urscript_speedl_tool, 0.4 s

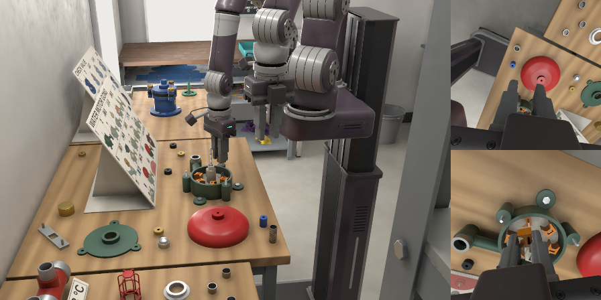R -18 587 1194, 1 100 1, 60 0 -80, 18. L 88 385 897, -1 100 0, -93 -1 -35, 23. Base. Camera 1545, 0 43 90, 100 1 0

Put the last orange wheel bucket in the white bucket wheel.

speedl(in_tool([0.000, 0.002, 0.040, 0.00, -0.01, -0.03]), a=5) # right
rq_move(255) # right
speedl(in_tool([-0.001, 0.001, 0.000, 0.00, 0.00, 0.00]), a=5) # left
rq_move(192) # left
set_base([0.000, 0.000, 0.000])
